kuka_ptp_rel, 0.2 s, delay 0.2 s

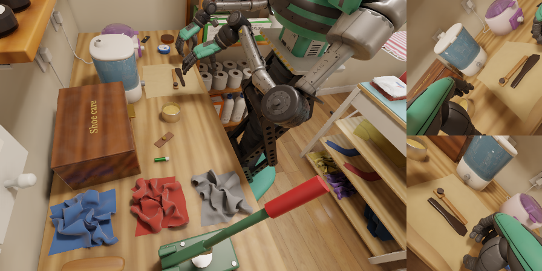R joints -38 30 17 123 41 -53 -12, 304 -335 76, -1 0 -100, 97 22 -1, 32, tips 15 23 124, 21 70 125, 4 70 126, -13 71 122, -27 73 109. L joints 33 18 -79 119 0 -94 66, 302 -76 150, 4 3 -100, -96 27 -3, 96, tips 15 12 123, 21 -106 124, 4 -106 125, -13 -107 122, -28 -104 102. Torso joints 440. Base. Camera 492 596 614, -21 -59 -78, -97 22 10

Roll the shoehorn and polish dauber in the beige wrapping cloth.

R: PTP_REL {A1 0.05, A2 -0.04, A3 -0.14, A4 -0.21, A5 -0.05, A6 0.17, A7 -0.09}
R: GRIP(31.7)
L: PTP_REL {A1 -0.62, A2 -1.04, A3 0.04, A4 -0.35, A5 -0.89, A6 -0.60, A7 0.41}
SET_torso({t1 1.3})
